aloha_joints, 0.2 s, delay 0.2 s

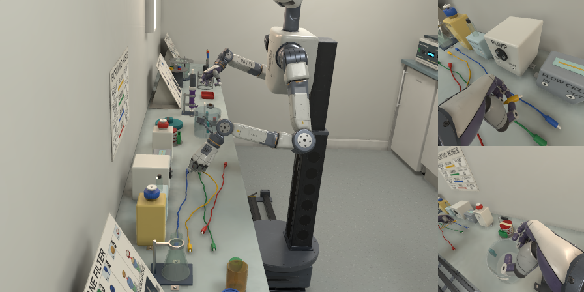R joints -22 46 24 127 90 -67 17, 380 -261 248, -12 70 -71, 98 17 0, 21, tips 17 22 106, 17 72 108, 6 43 74, -10 40 66, -22 39 60. L joints -10 28 5 111 13 -71 72, 469 376 58, 24 -34 -91, -55 -82 16, 1, tips 19 -35 105, 18 -58 107, 6 -45 62, -10 -43 56, -22 -42 51. Torso joints 780. Base. Camera 508 2150 870, -7 -93 -37, -100 6 6
[-0.180, 0.487, 0.094, 1.946, 0.219, -1.231, 1.262, 0.01, 0.019, -0.035, 0.105, 0.018, -0.058, 0.107, 0.006, -0.045, 0.062, -0.010, -0.043, 0.056, -0.022, -0.042, 0.051, -0.377, 0.794, 0.424, 2.213, 1.565, -1.168, 0.292, 0.21, 0.017, 0.022, 0.106, 0.017, 0.072, 0.108, 0.006, 0.043, 0.074, -0.010, 0.040, 0.066, -0.022, 0.039, 0.060, 0.780, 0.000, 0.000, 0.000]

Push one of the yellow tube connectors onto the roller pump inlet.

[-0.071, 0.431, 0.233, 1.776, 0.104, -1.371, 1.505, 0.00, 0.021, -0.058, 0.090, 0.023, -0.035, 0.090, 0.006, -0.045, 0.062, -0.011, -0.043, 0.055, -0.021, -0.041, 0.051, -0.376, 0.795, 0.423, 2.212, 1.565, -1.168, 0.292, 0.22, 0.017, 0.022, 0.106, 0.016, 0.072, 0.108, 0.006, 0.043, 0.075, -0.010, 0.040, 0.066, -0.021, 0.039, 0.060, 0.780, 0.000, 0.000, 0.000]
